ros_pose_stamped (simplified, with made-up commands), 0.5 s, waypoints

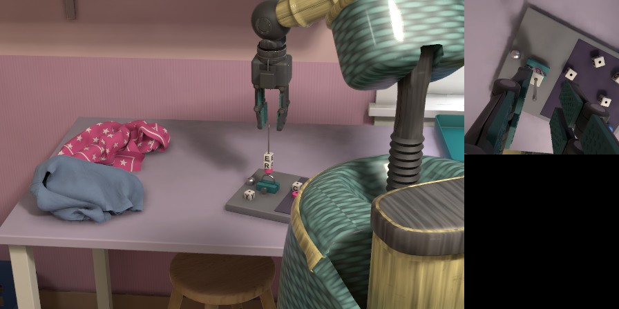R 735 -66 203, 6 -4 -100, -54 -84 0, 30. Camera -774 502 870, 86 -27 -43, -30 -95 -1
pose: {position: {x: 0.7345, y: -0.0658, z: 0.2025}, orientation: {x: 0.958, y: -0.283, z: 0.034, w: 0.011}}
gripper: {position: 0.0304}

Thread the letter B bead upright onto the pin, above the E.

pose: {position: {x: 0.7247, y: -0.1374, z: 0.1775}, orientation: {x: 0.993, y: -0.120, z: 0.016, w: 0.006}}
